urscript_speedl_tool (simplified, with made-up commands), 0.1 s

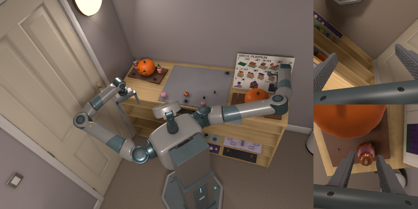R 628 1439 1131, 0 100 0, 60 0 80, 48. L -468 1288 1063, 0 100 0, -87 0 -49, 128. Base. Camera 1581, -16 76 63, 98 20 0

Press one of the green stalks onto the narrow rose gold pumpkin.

right: speedl(in_tool([0.172, -0.028, -0.106, -0.01, -0.01, -0.08]), a=5)
right: rq_move(159)
left: speedl(in_tool([0.000, 0.000, 0.000, 0.00, 0.00, 0.00]), a=5)
left: rq_move(0)
set_base([0.000, 0.000, 0.00])
